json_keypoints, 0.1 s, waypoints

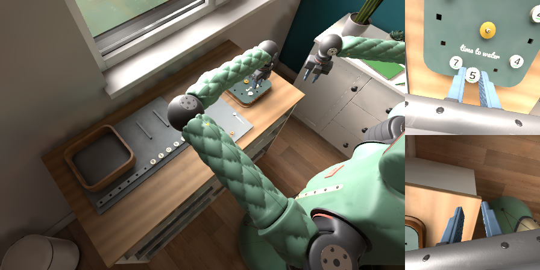R 455 -512 90, 0 0 -100, -94 -34 0, 30. L 630 -305 78, 0 0 -100, -9 -100 0, 23. Base. Camera 303 452 968, 32 -36 -88, -73 -69 1
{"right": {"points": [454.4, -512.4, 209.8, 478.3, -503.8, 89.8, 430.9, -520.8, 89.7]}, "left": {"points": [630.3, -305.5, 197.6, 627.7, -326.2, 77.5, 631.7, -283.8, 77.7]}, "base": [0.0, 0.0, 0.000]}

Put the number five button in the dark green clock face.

{"right": {"points": [454.8, -511.8, 209.7, 478.7, -503.7, 89.7, 431.2, -520.5, 89.7]}, "left": {"points": [626.1, -346.8, 181.7, 625.2, -356.8, 61.7, 626.9, -336.9, 61.7]}, "base": [0.0, 0.0, -0.001]}
